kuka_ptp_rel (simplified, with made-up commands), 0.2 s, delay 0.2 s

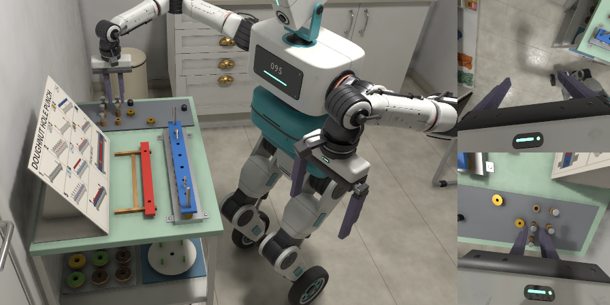R joints 117 71 -122 89 -81 84 -48, 454 -469 78, 0 0 -100, 89 -45 0, 30. L joints 148 59 -130 80 114 -108 14, 430 449 300, 0 0 -100, 0 -100 0, 128. Torso joints 297. Base. Camera 998 816 972, -50 -59 -64, -79 61 6

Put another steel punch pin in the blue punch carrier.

R: PTP_REL {A1 -1.06, A2 0.04, A3 -0.16, A4 -0.02, A5 -0.27, A6 -1.16, A7 -0.04}
L: PTP_REL {A1 -0.03, A2 -0.05, A3 0.01, A4 -0.03, A5 0.02, A6 0.01, A7 0.01}
